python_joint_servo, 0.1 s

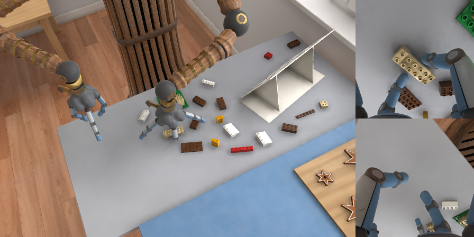R joints 97 79 -121 130 60 -74 -46, 389 -450 122, 0 0 -100, 5 100 0, 41, tips 0 -30 179, 146 0 157, 0 30 179, -146 0 157. L joints 7 54 -92 81 55 -83 66, 574 -145 24, 0 0 -100, -98 19 0, 44, tips 0 32 178, 146 0 157, 0 -32 178, -145 0 158. Torso joints 424. Base. Camera 1342 -357 1197, -56 18 -81, 42 90 -9
right.servo_j([1.685, 1.385, -2.120, 2.277, 1.054, -1.295, -0.806])
right.gripper.move(0.041)
right.move_thumb(0.000, -0.030, 0.179)
right.move_index(0.146, 0.000, 0.157)
right.move_middle(0.000, 0.030, 0.179)
right.move_ring(-0.146, 0.000, 0.157)
left.servo_j([0.127, 0.947, -1.604, 1.419, 0.955, -1.453, 1.148])
left.gripper.move(0.044)
left.move_thumb(0.000, 0.032, 0.178)
left.move_index(0.146, 0.000, 0.157)
left.move_middle(0.000, -0.032, 0.178)
left.move_ring(-0.145, 0.000, 0.158)
torso.move(0.424)
base.move(0.000, 0.000, 0.000)

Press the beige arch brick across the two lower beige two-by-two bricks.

right.move_index(0.147, 0.000, 0.156)
right.move_middle(0.000, 0.031, 0.179)
right.move_ring(-0.147, 0.000, 0.157)
left.servo_j([0.128, 0.946, -1.604, 1.421, 0.954, -1.454, 1.149])
left.gripper.move(0.037)
left.move_thumb(0.000, 0.028, 0.178)
left.move_middle(0.000, -0.028, 0.178)
